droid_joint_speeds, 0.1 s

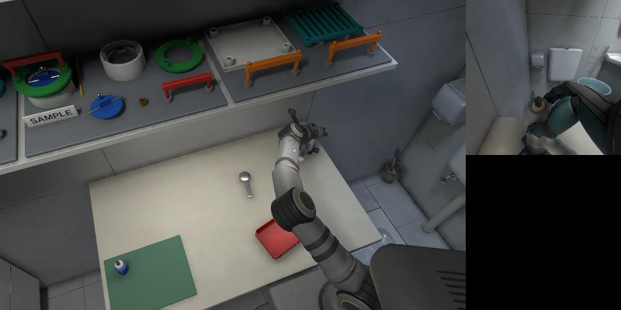R joints -34 61 -61 80 -1 38 130, 625 -180 107, 62 -26 -74, -38 -92 0, 45, tips 12 11 105, 15 69 105, 2 68 105. Torso joints 506. Base. Camera -10 374 1053, 54 -21 -81, -34 -94 1

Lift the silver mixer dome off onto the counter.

[-0.04, -0.24, -0.09, -0.08, -0.06, 0.22, -0.16, 0.63, 0.000, 0.000, 0.000, 0.000, 0.000, 0.000, 0.000, 0.000, 0.000, 0.000, 0.000, 0.000, 0.00]
